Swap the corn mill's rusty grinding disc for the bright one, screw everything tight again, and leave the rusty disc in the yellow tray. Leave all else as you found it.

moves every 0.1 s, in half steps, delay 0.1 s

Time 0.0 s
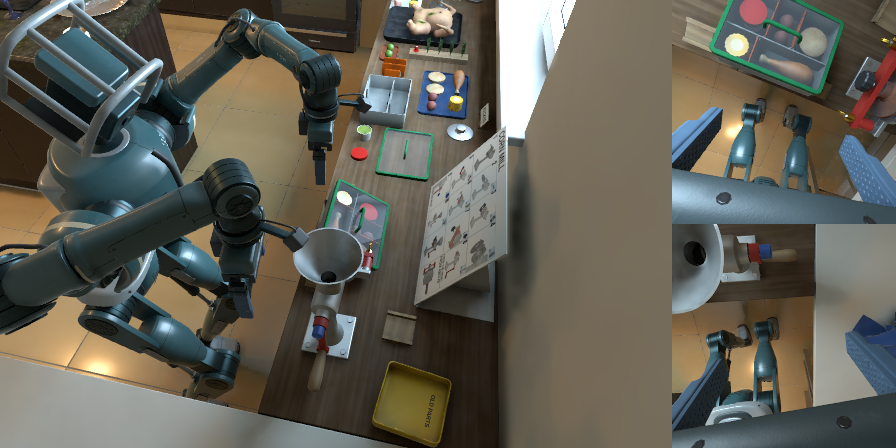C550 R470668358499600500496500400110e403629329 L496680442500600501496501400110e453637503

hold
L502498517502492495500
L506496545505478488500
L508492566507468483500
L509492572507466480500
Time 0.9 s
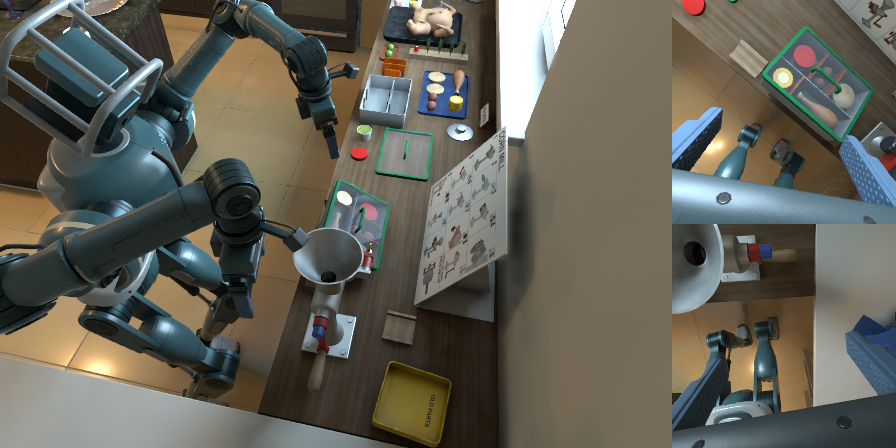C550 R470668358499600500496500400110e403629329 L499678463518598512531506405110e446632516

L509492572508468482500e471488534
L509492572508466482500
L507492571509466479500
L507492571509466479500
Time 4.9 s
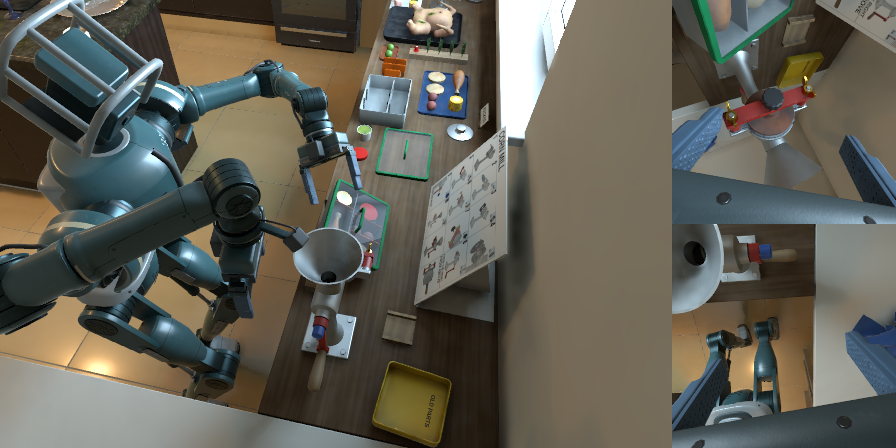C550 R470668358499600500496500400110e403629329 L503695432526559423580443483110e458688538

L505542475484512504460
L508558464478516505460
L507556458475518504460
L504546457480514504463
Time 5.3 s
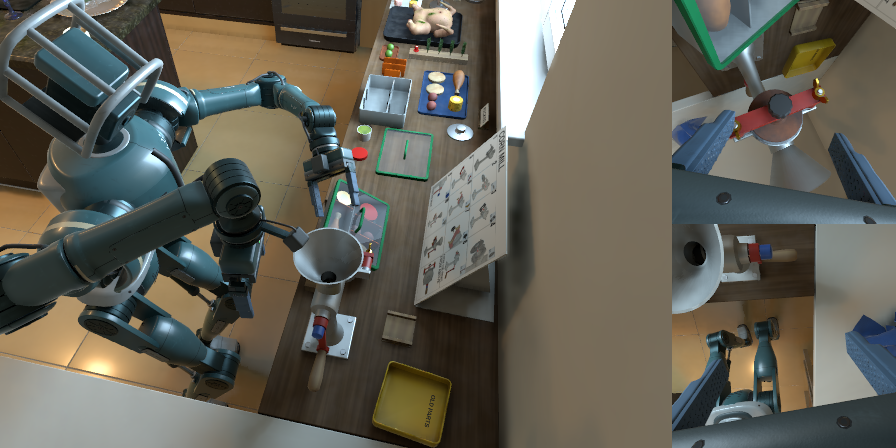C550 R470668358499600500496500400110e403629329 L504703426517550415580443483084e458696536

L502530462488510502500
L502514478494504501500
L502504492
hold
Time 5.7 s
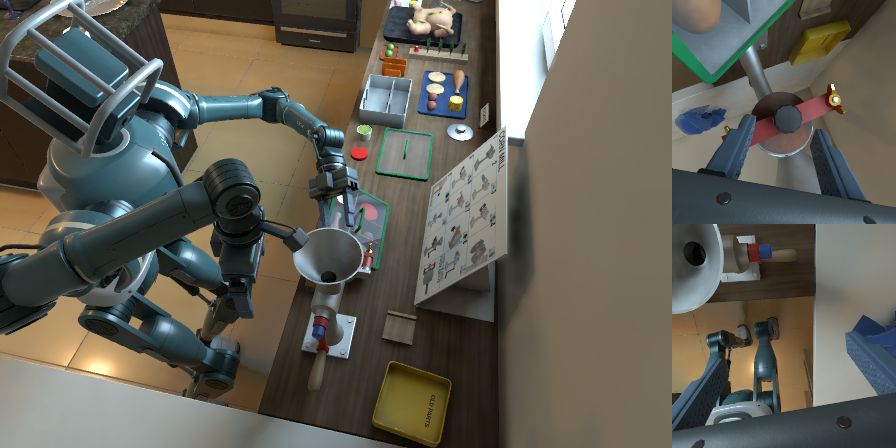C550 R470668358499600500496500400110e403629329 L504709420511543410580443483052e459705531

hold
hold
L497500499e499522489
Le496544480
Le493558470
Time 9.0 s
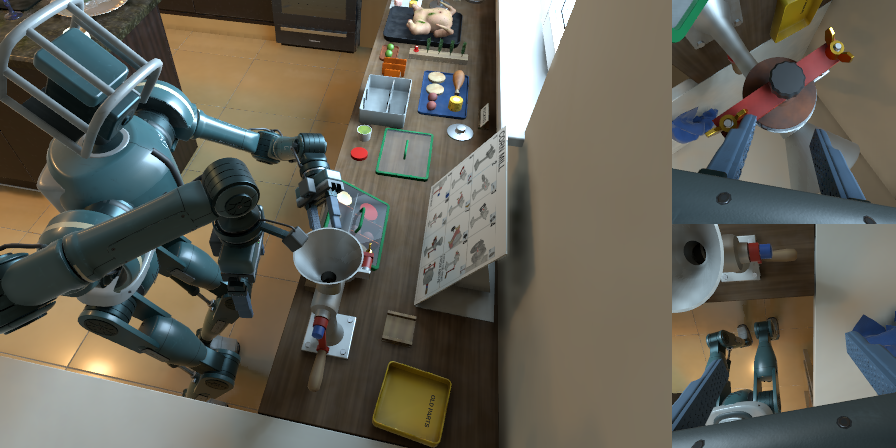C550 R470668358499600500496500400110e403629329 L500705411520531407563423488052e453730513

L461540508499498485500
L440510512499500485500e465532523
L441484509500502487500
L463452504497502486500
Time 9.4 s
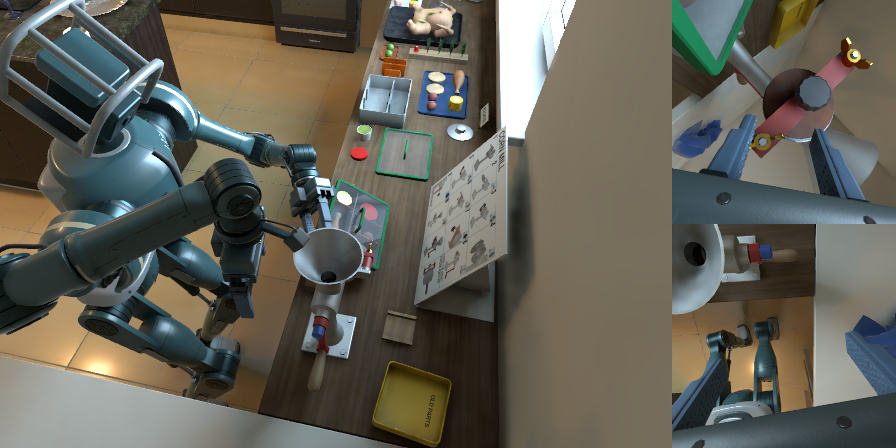C550 R470668358499600500496500400110e403630329 L492707413525527407555417490052e447736517

L496438500497502486500
L531460495497502486500
L550488491494500485500
L547530490497498486500
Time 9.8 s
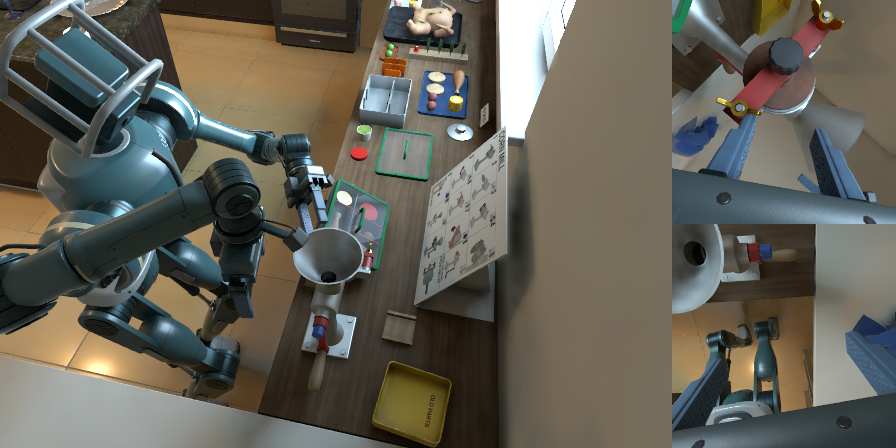C550 R470668358499600500496500400110e403629329 L494699413526523406547412491052e450733517

L529552495497498486500
L489550501497500486500
L453532510497500486500
L436506512499500485500
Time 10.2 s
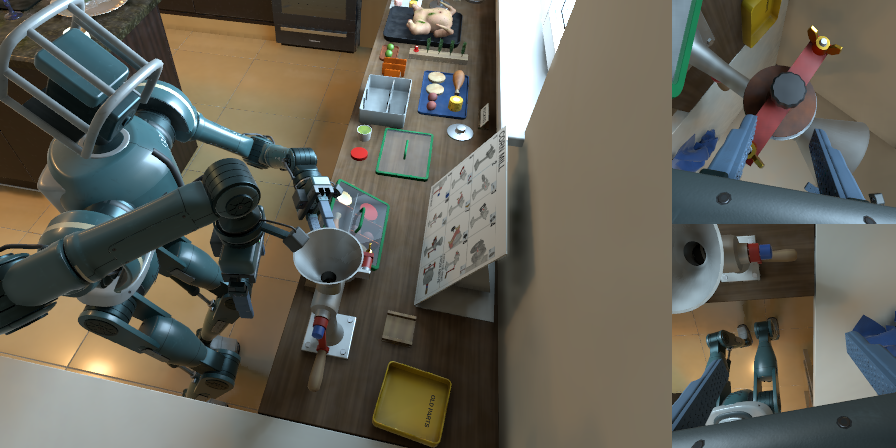C550 R470668358499600500496500400110e403629329 L497706412529517406537407495050e447736517

L439474510499502485500
L474450503497500486500
L517446498497500486500
L544468492497500486500
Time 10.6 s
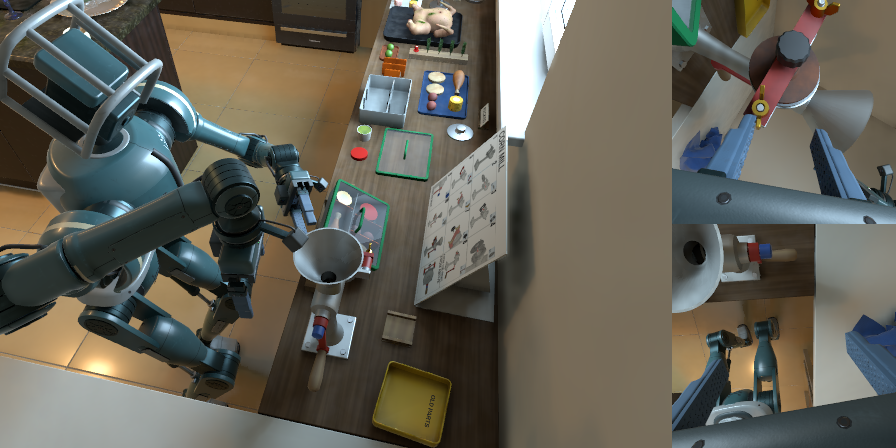C550 R470668358499600500496500400110e403630329 L488702414531513406528404496053e443739521

L552492490495500482500
L539536492496500484500e487514493
L514556497497500486500
L475550504497500486500
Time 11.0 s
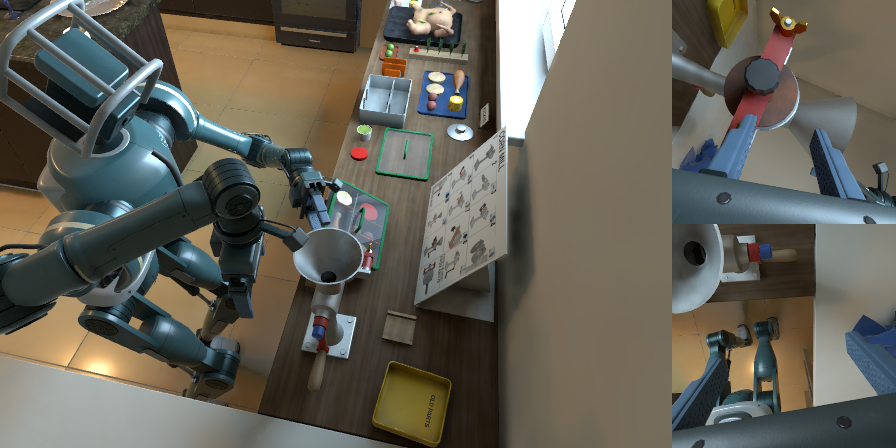C550 R470668358499600500496500400110e403629329 L496702412531506405517401499051e445737519

L450532509500498487500
L435502510500500487500
L443468508500502487500
L486450503497502486500
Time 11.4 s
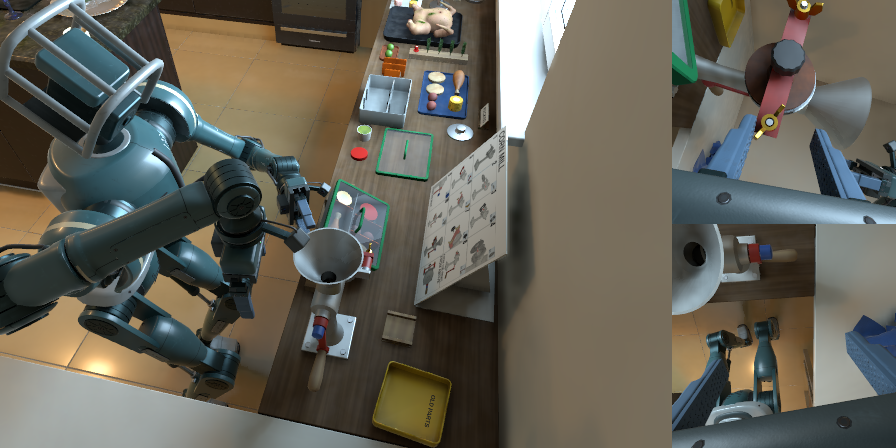C550 R470668358499600500496500400110e403629329 L487705415533501406506400501052e437743522

L527456495497500486500
L553476492495500487500
L556508490498500488500
L536536494498500488500
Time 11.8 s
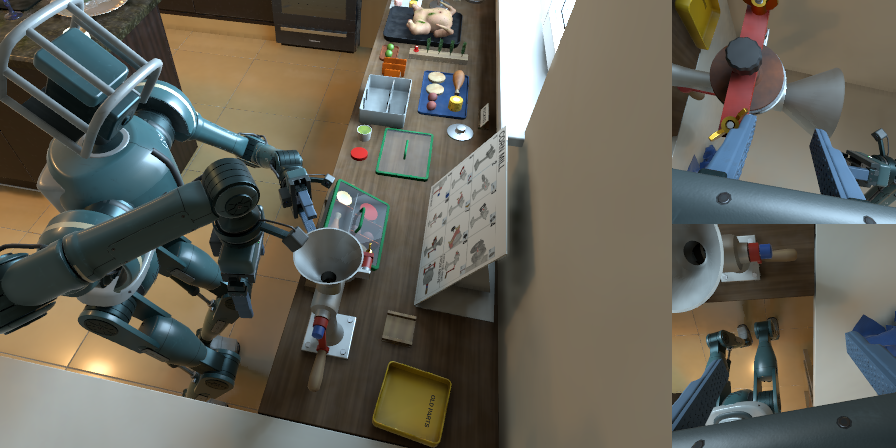C550 R470668358499600500496500400110e403629329 L492698414532496405497400503052e441740522

L506548499499500489500
L494538501499498494500
hold
hold
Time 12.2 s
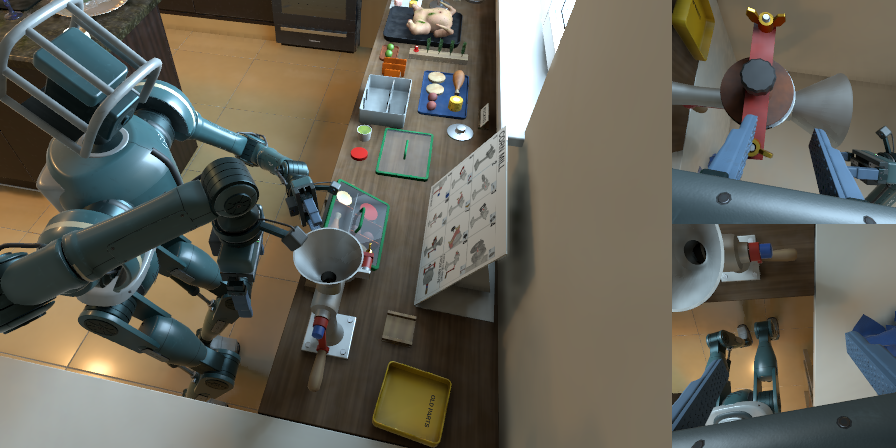C550 R470668358499600500496500400110e403629329 L494704414533491406489401505051e440740523

hold
hold
hold
L504506520502502499500
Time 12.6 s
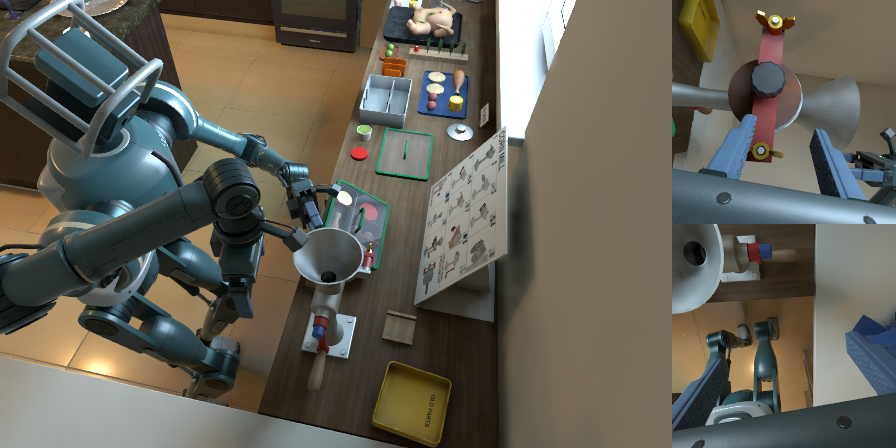C550 R470668358499600500496500400110e403629329 L494705413533493406490401504052e439740523

L507510537501502497500
L493520533501500497500
L475526509501500497500
L474520478501500497500
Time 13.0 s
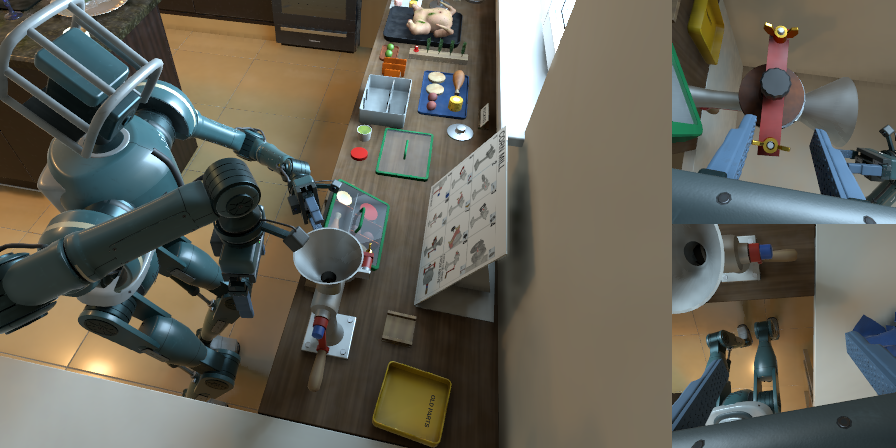C550 R470668358499600500496500400110e403629329 L494709419532493406489401504052e437739529

L484506461501500497500
L493500470
hold
hold
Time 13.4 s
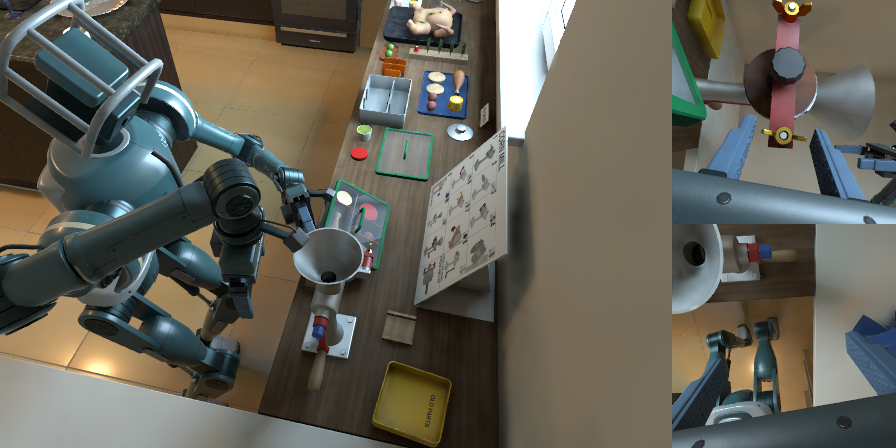C550 R470668357499600500496500400110e403629329 L491710413532493406487401503052e436742525

L500500500500500500460
L500500500500500500460
L500500500500500500460
L500500500500500500460
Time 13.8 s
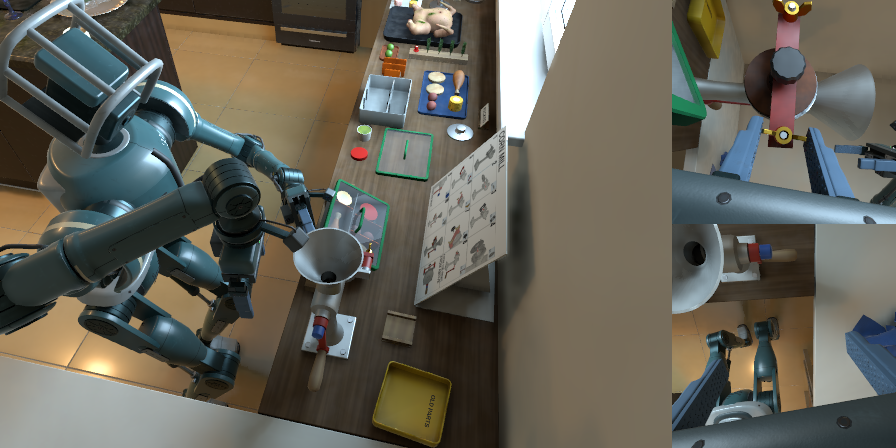C550 R470668358499600500496500400110e403629329 L491710413532493406487401503039e436742525

L500500500501500502500
L502502504503500514500
L501502506506500528500
L501502506507500535500
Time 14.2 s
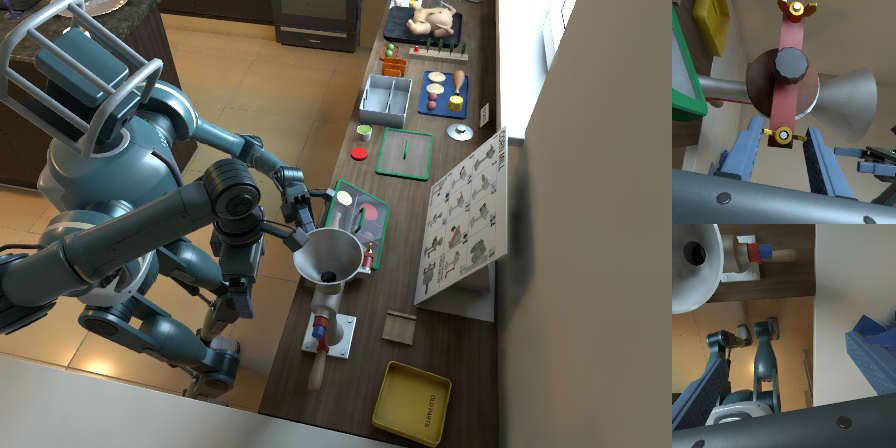C550 R470668357499600500496500400110e403629329 L491710413532498405497400501039e437742524

L501502506507500535500
L502502508507498535500
L502502508506498533500
L501500502506500533500
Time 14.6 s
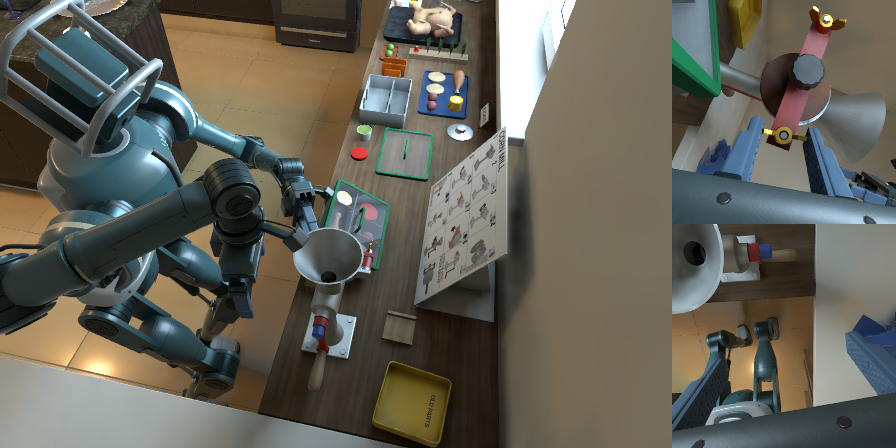C550 R470668358499600500496500400110e403629329 L491710414532509406518402497039e438742522

L499500498506500533500
L499500498506500533500
L498500501506500533500
L499500503506500533500
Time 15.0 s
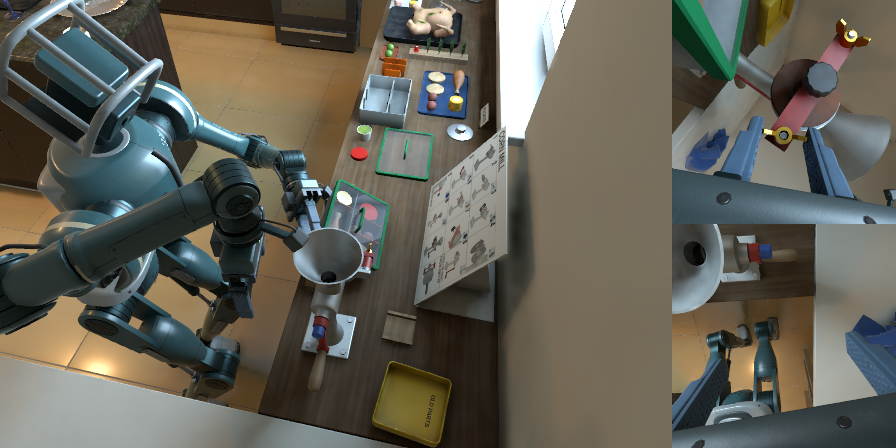C550 R470668358499600500496500400110e403629329 L491711414528521406541409492039e442739521

L501500502505500531500
L500500500503500519500e510496490
hold
hold
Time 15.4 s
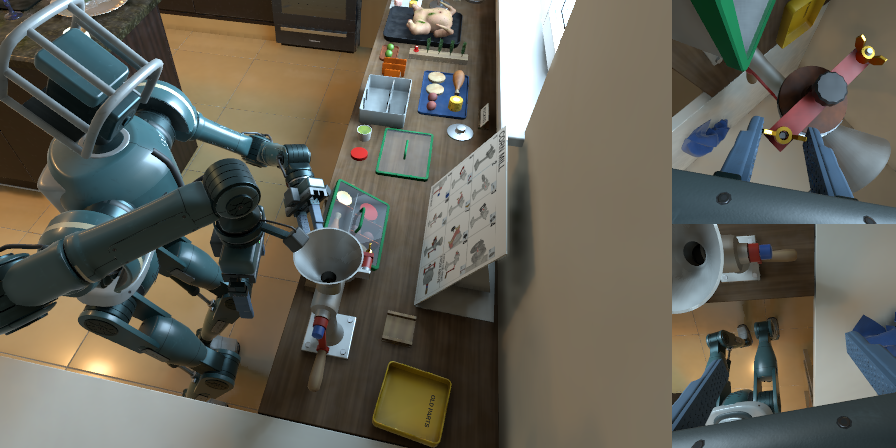C550 R470668358499600500496500400110e403629329 L491711414524529407556418489039e445737519

hold
L503500523510502497500
L505498547524504494500
L504486554539504488500
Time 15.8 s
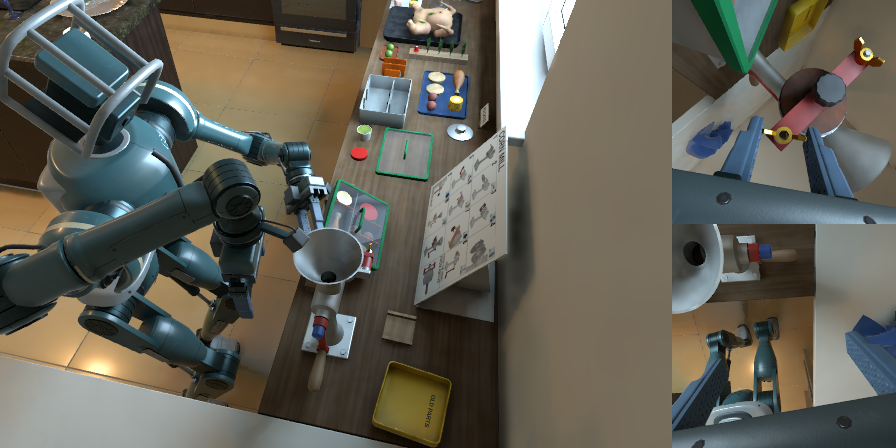C550 R470668357499600500496500400110e403629329 L491711417523533408555418484039e446736520

L499476544549506485500
L497466529552506483500
L499458519553504485500
L499454507553504485500
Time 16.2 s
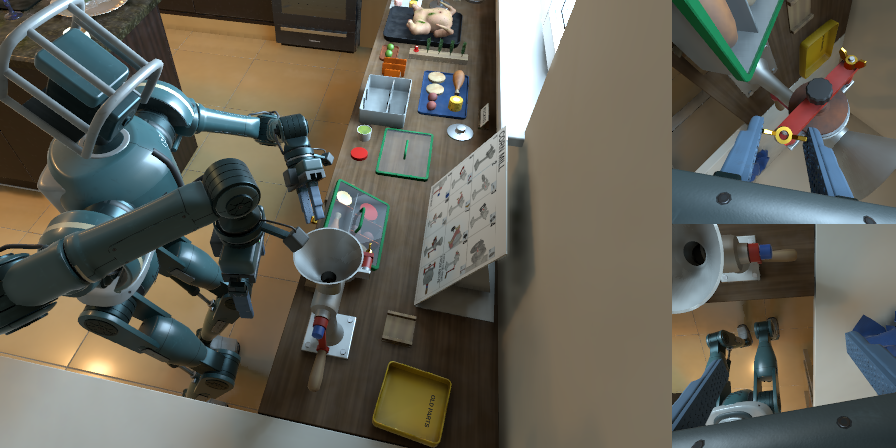C550 R470668358499600500496500400110e403629329 L491705426526562426543424451039e458716523

L499454498553506485500
L500456491553506485500
L501456490552506483500
L501456490552506483500e525384441
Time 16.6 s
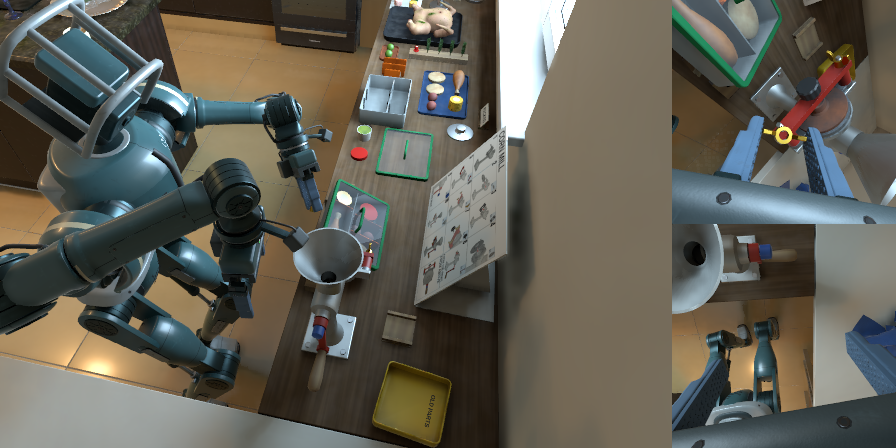C550 R470668358499600500496500400110e403629329 L491697425531581450534441427039e466699515

L500456491549506485500e511380449
L500470496531502490500e502418474
hold
hold
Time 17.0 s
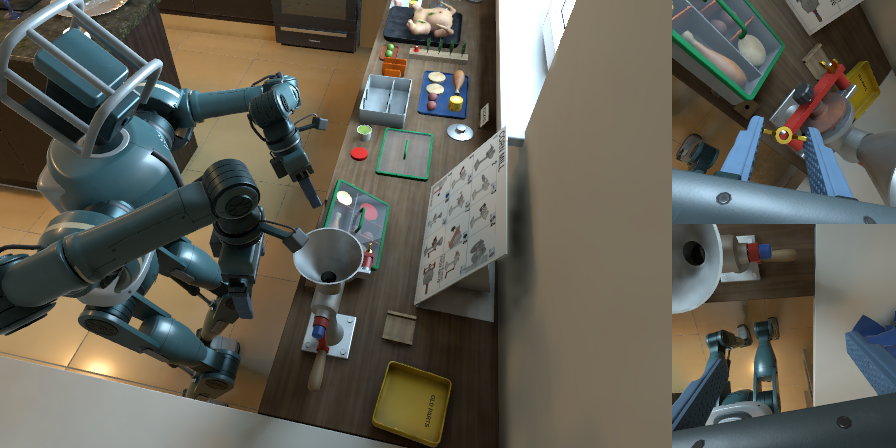C550 R470668357499600500496500400110e403629329 L491690424538588473528461412039e469677505

hold
hold
L499498498 B501502498
B503506494
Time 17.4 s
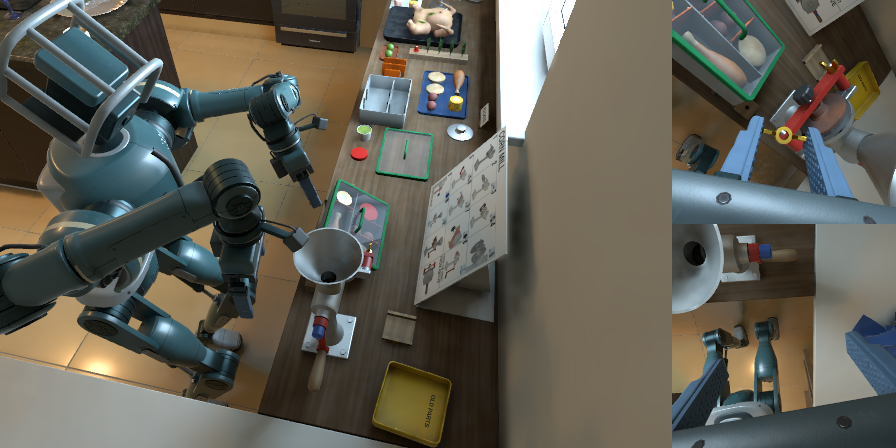C550 R470668358499600500496500400110e403629329 L491690424538588473528461412039e469677505

B505512490
B508516486
B510520483
B512524479
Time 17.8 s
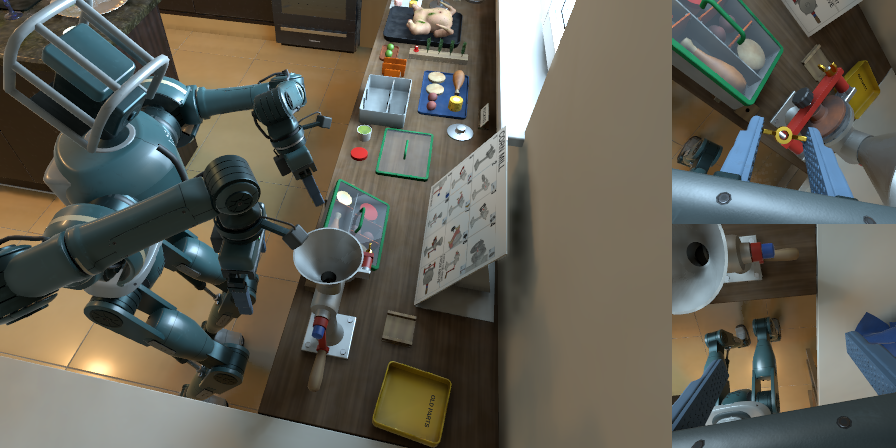C550 R470668360499600500493500400110e402629332 L493690425537588472525461411039e473677507

B513528475
B515531472
B516534470
B517536469
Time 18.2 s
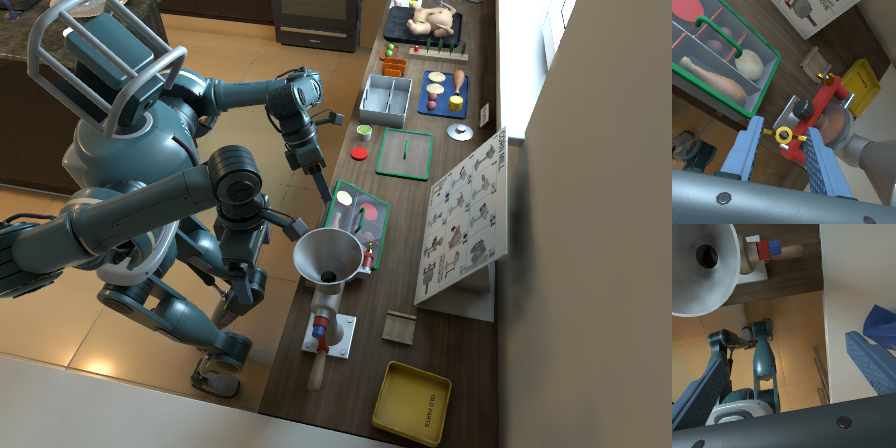C550 R470668365499600500485500401110e401629342 L498690428535588469518461410039e483677511

B518537467
B519538466
B519539466
B519539466
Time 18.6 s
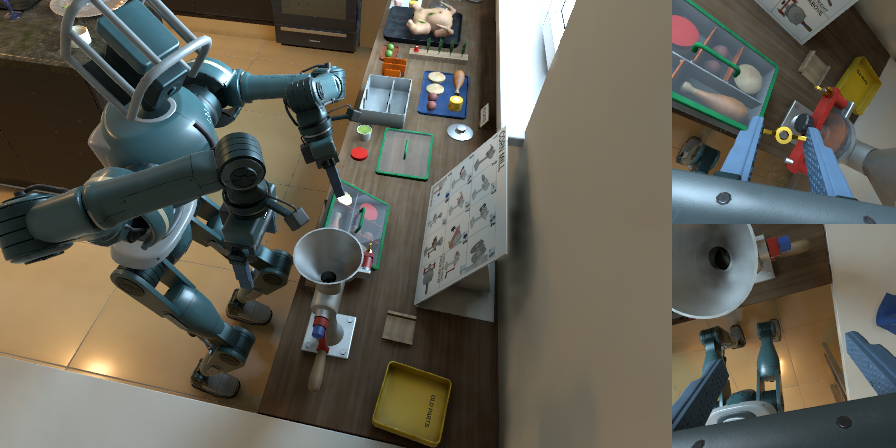C550 R471668371499600500476500403110e400629355 L505690432532588466510461408039e498677515

B519537466
B518536467
B517534470
B515532472
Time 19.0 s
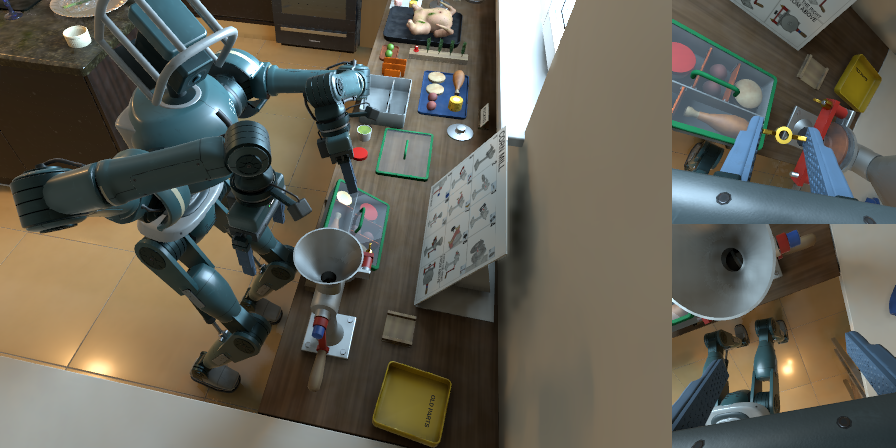C550 R473668378499600500467500406110e400629368 L513690434528588463501461408039e514677518

B514529474
B512526477
B511522481
B508518484
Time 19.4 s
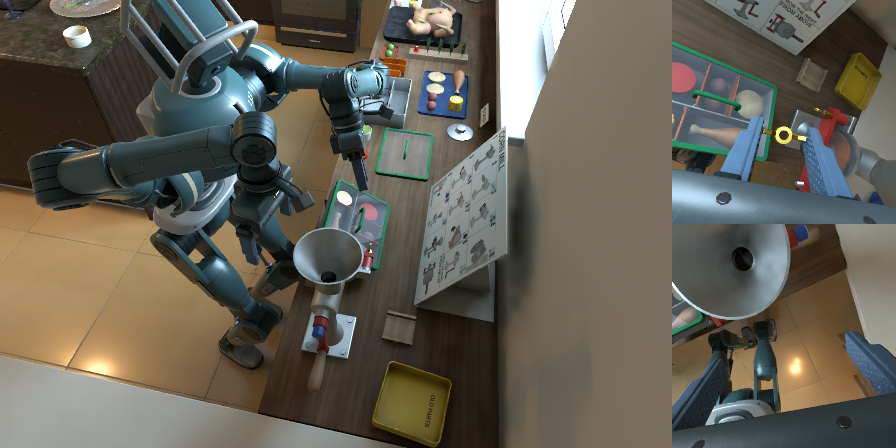C550 R475668382499600500460500408110e402629379 L519690436526588461494461408039e526677520

B506514488
B504509492
hold
hold
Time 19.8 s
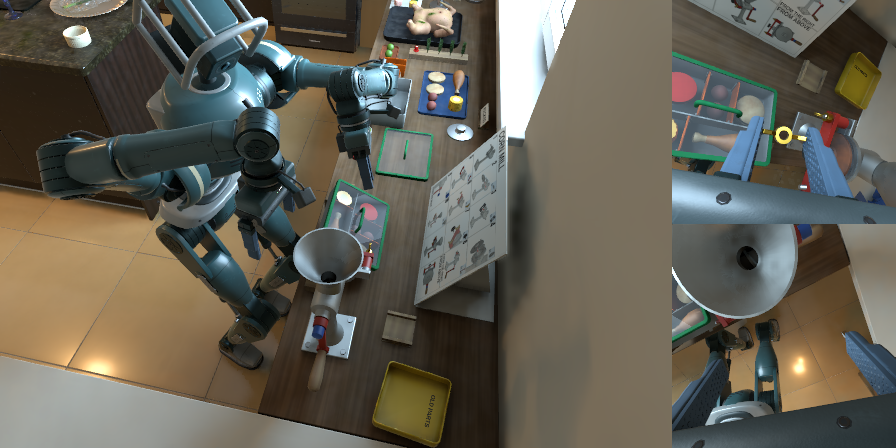C550 R476668385499600500457500410110e402629384 L521690437524588460491461408039e532677520

hold
hold
hold
hold
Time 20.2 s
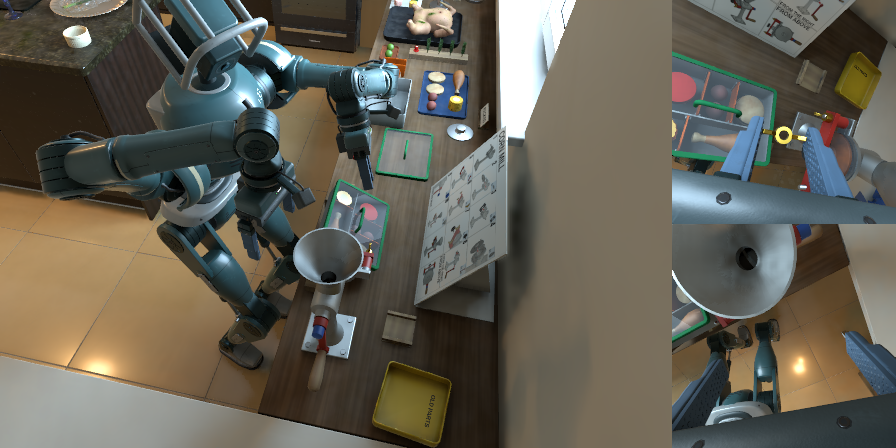C550 R476668384499600500457500410110e402629384 L521690437524588460491461408039e532677520

hold
L512512523503500496500e506492528
L528526548506500494500e513494557
L540540569510502493500e515506574
L543552575511502492500
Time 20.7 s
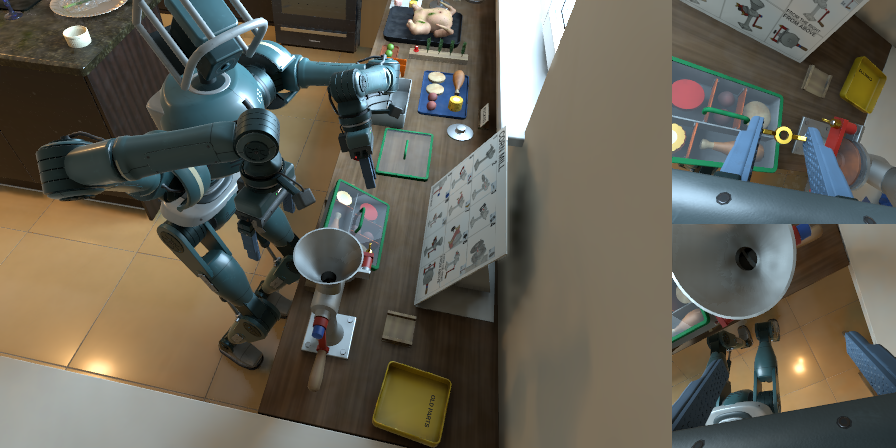C550 R475668384499600500457500410110e402629384 L524692441527588462490463408039e534676526

L544562576513502491500
L544568576513502491500
L544570576513502491500
L541572576513500491500
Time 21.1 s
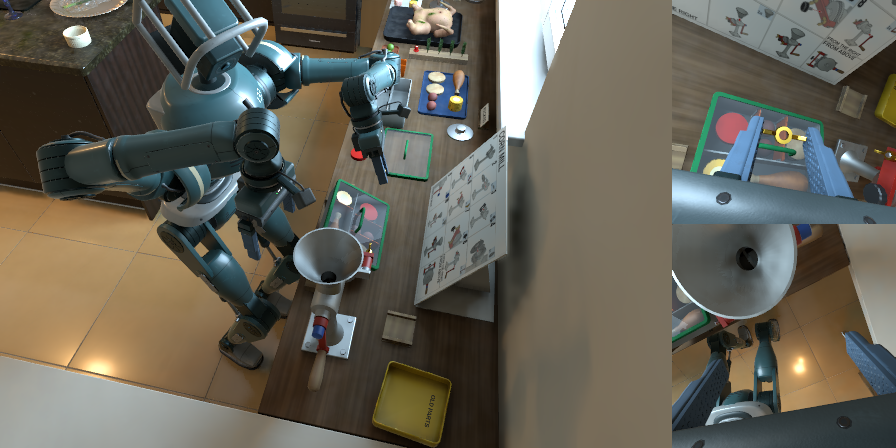C550 R476668384499600500457500410110e402629384 L533704457532589468486471405039e536682542

L541572576513500491500
L543572575512502489500
L543572575512502489500
L542572573513502491500
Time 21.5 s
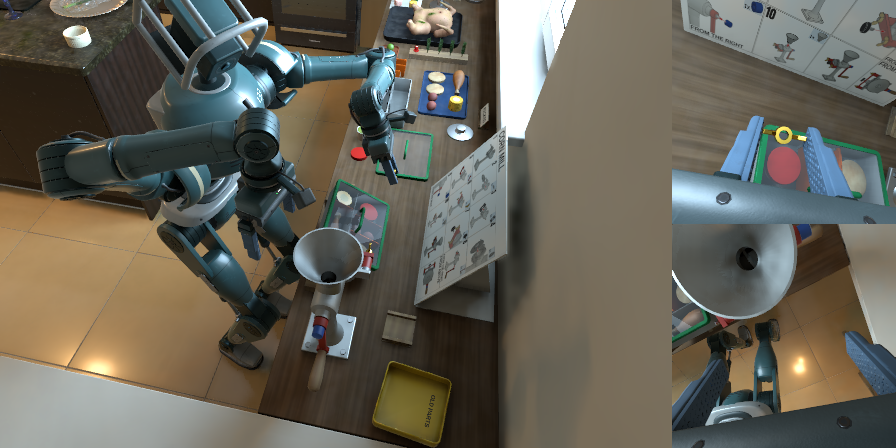C550 R476668384499600500457500410110e402629384 L542719472538589476484481403039e534689558

L540574569513500491500
L538578566512500489500
L531586558512502489500
L527588549511502492500
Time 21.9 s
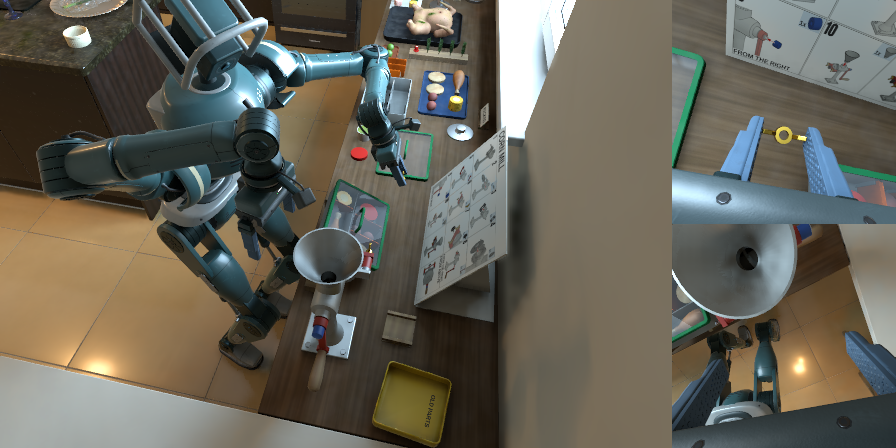C550 R476668384499600500457500410110e402629384 L550735487544588483482491402039e529694571

L518584533511502492500
L512572518510500493500
L504556507
L501538502501500497500
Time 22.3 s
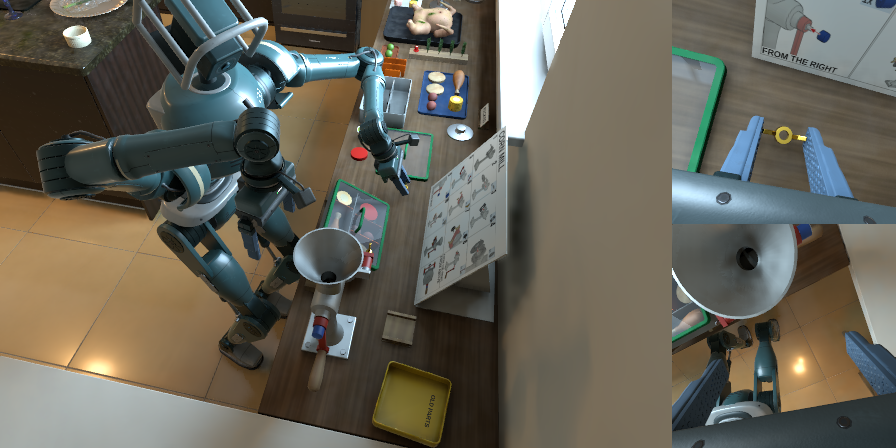C550 R476668384499600500457500410110e402629384 L554752494549586489480499402039e526700575

L501520502
hold
hold
hold
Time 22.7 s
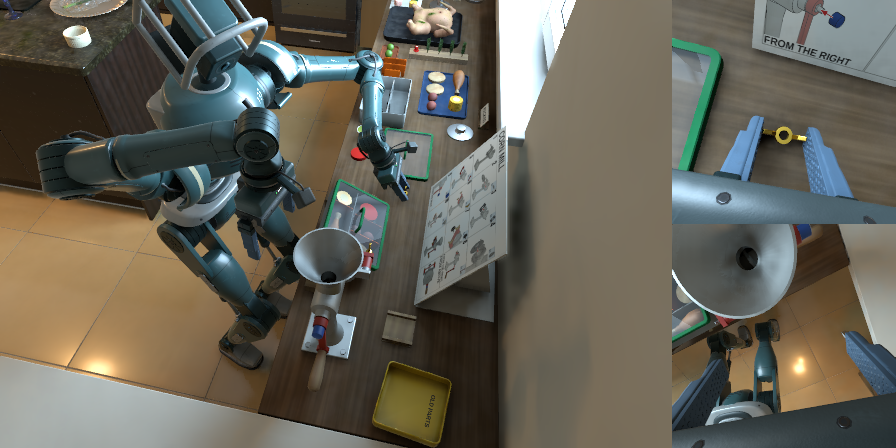C550 R475668384499600500457500410110e402629384 L554757495551586490480500402039e526702575

L500504500500500500514
hold
hold
hold
L491488496497502504500
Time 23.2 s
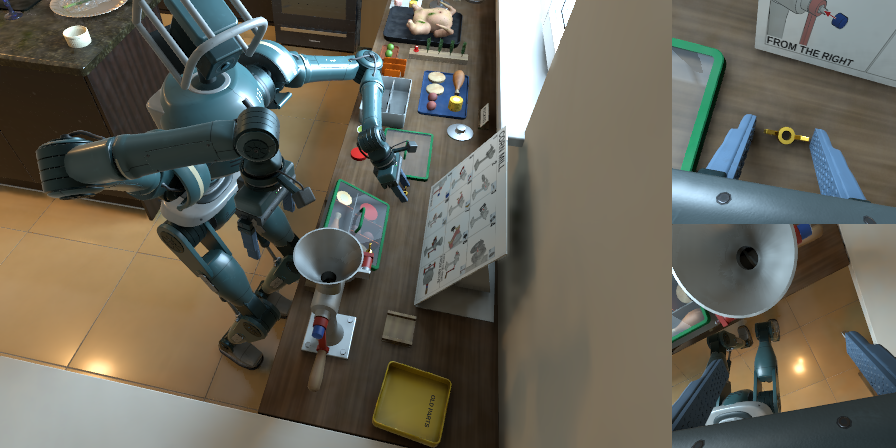C550 R475668385499600500457500410110e403629384 L554757495551585490480500402052e526702576

L475464495490502507500
L463436486480504513500
L453422468466506521500
L456420444457508526500
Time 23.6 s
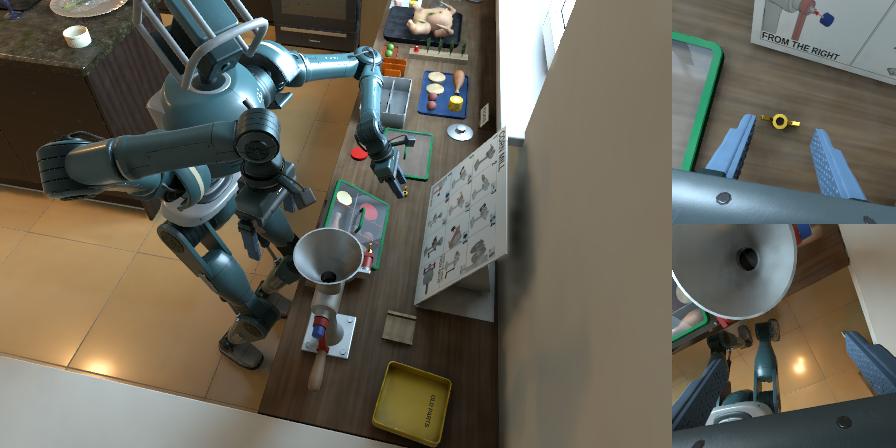C550 R475668384499600500457500410110e402629384 L549748493544587480478489403053e524698580

L464428421453508527500
L475436407453510527500
L481442401453510527500
L484446399453508527500
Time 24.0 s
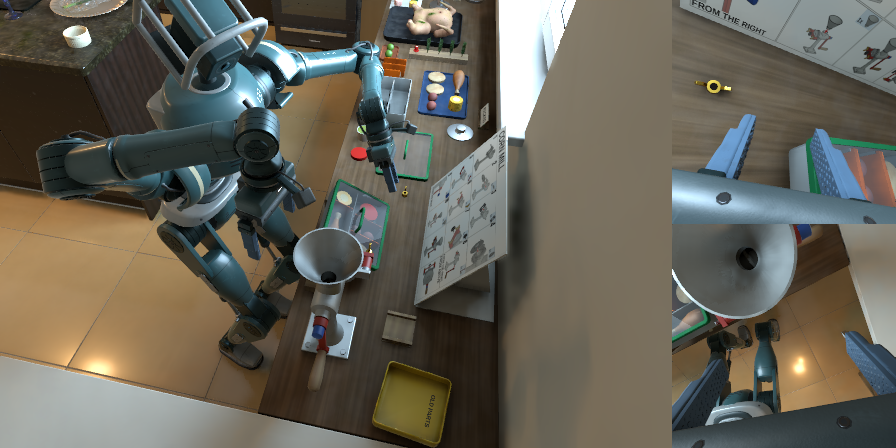C550 R475668384499600500457500410110e402629384 L542735479528584453478458412053e524697580

L485446397454508529500
L487446396453510527500
L490448397455510526500e516522453
L489448399455508526500
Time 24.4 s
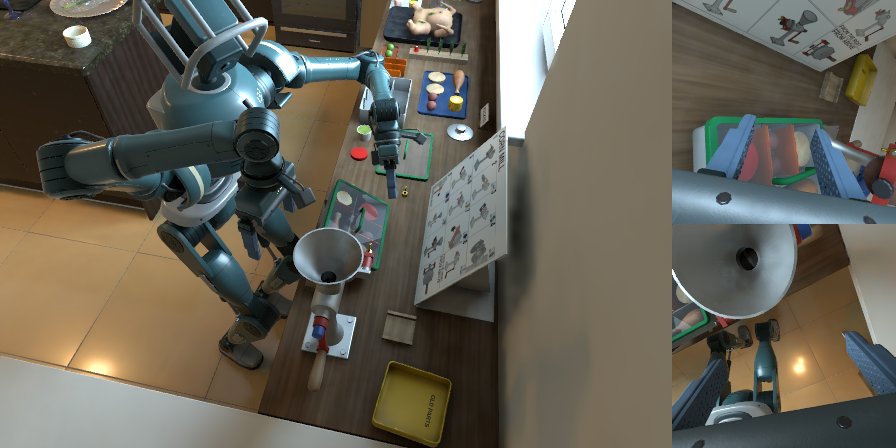C550 R476668384499600500457500410110e402629384 L539724458508568427485429432053e528701572

L487444400453508527500
L484446399453508527500
L484448399453508527500
L482454399453508527500
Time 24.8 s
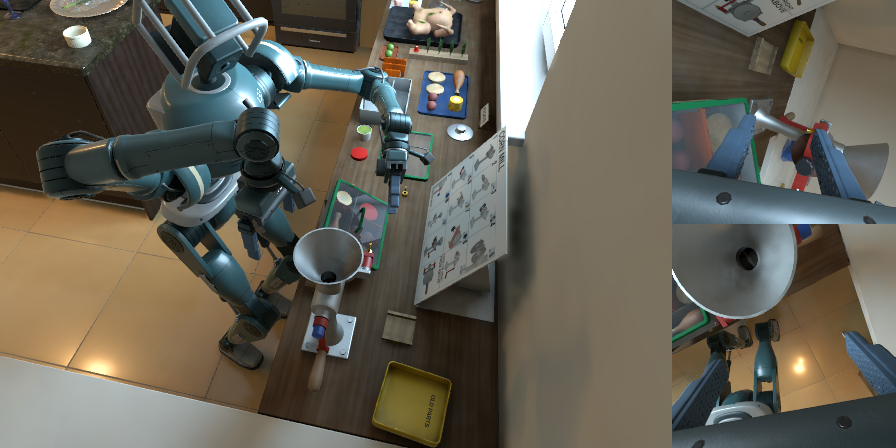C550 R476668384499600500457500410110e402629384 L535711434490537408500407463053e530711555

L481460401455508526500
L479470411460508524500
L482482425468506517500
L489492449481502510500
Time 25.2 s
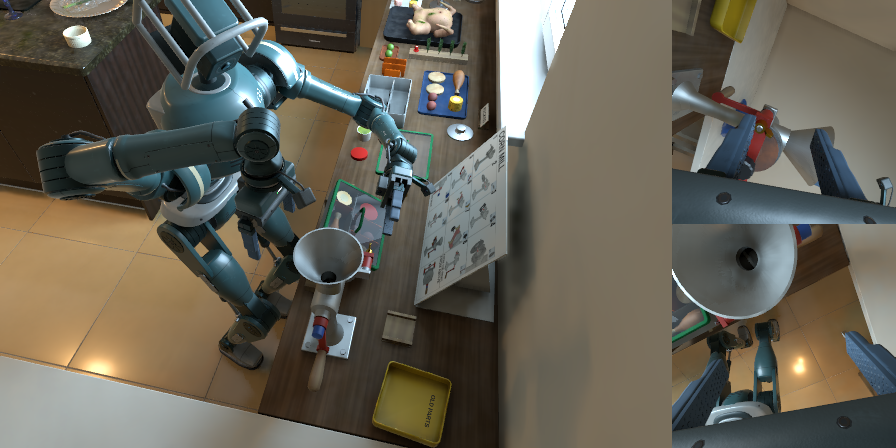C550 R476668384499600500457500410110e402629384 L531703415480506402517402491053e525723537

L494496476491500505500
hold
hold
hold
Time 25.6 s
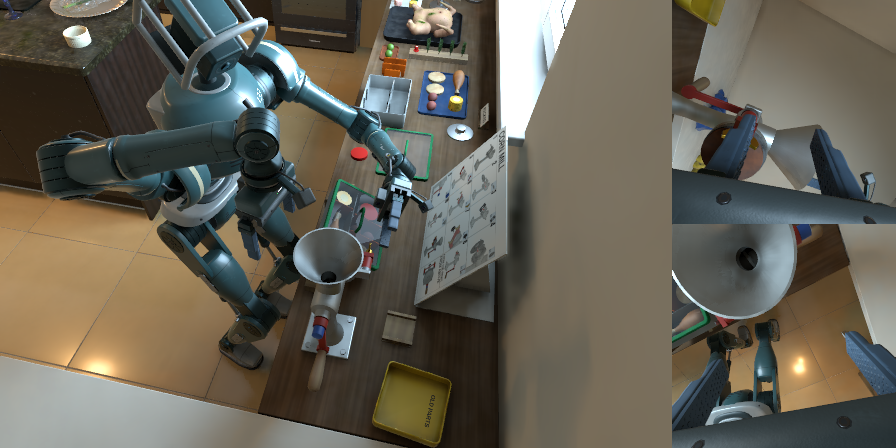C550 R476668384499600500457500410110e402629384 L530702410480499402520402497053e524725534

L495504487
L491506475
L491506471502502499500
L492508477
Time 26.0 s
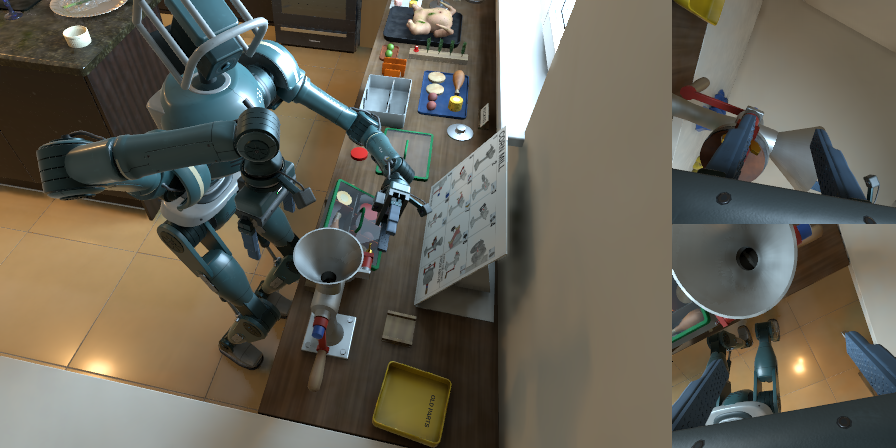C550 R476668384499600500457500410110e402629384 L529703407479499402520402497053e523725532

L483518489500500500500
L473530501
L465524507499500498500
L460510510500500496500
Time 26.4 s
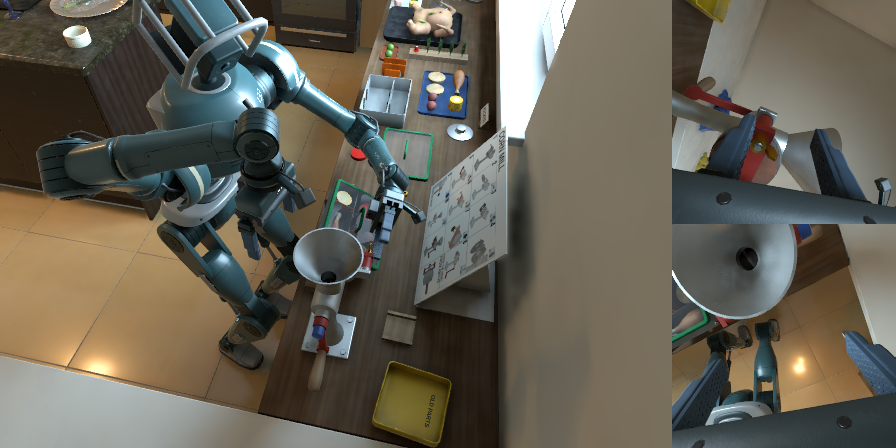C550 R476668384499600500457500410110e402629384 L525707405479499402520402496052e522727530

L456496510500500496500
L459480508500500496500
L480458504499500494500
L502444499499502494500
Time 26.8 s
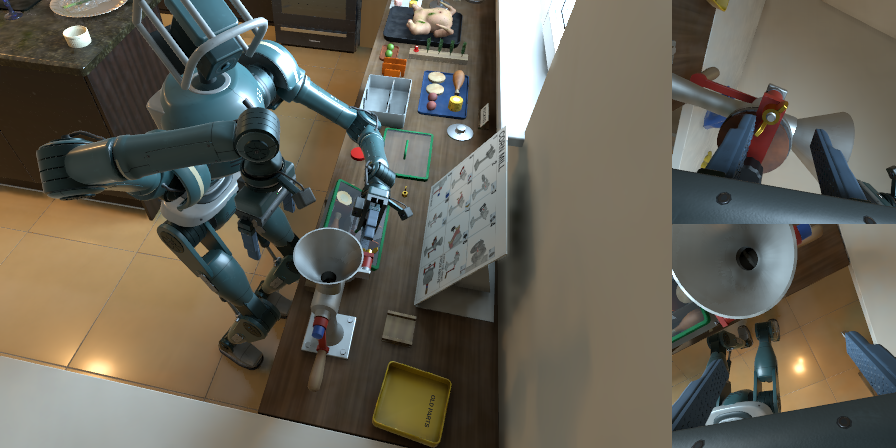C550 R475668384499600500457500410110e402629384 L517705407479500402517401497053e523726534

L531454495
L552476490497500495500
L553520492497500495500
L538548495497498495500
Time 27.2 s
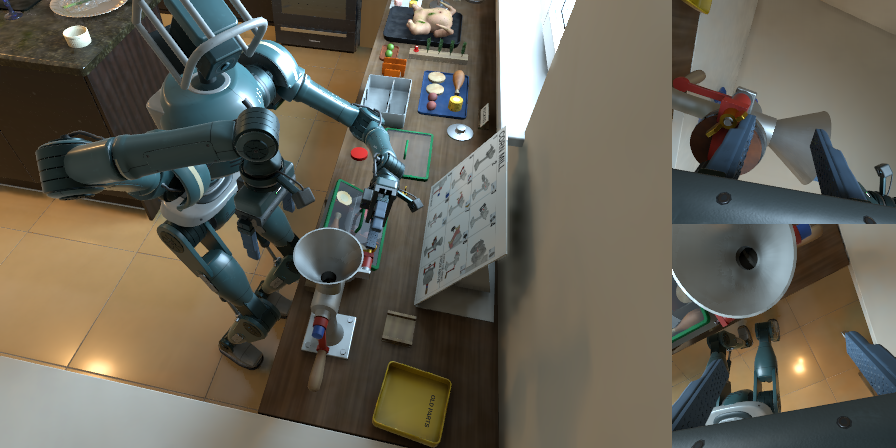C550 R475668384499600500457500410110e402629384 L524698406479500402513401497053e526721531

L496554502499500494500
L461540508501500493500
L442514511502500495500
L439484510500500496500
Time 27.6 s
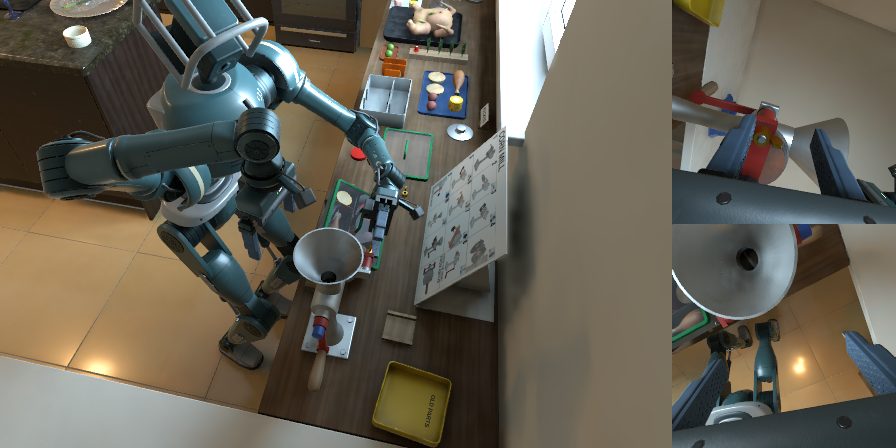C550 R476668384499600500457500410110e403629384 L522707406479500402509400499052e522727531

L469456505499500494500e525460509
L509446500e520462496
L544462492498500496500e508484485
L559488491497500495500
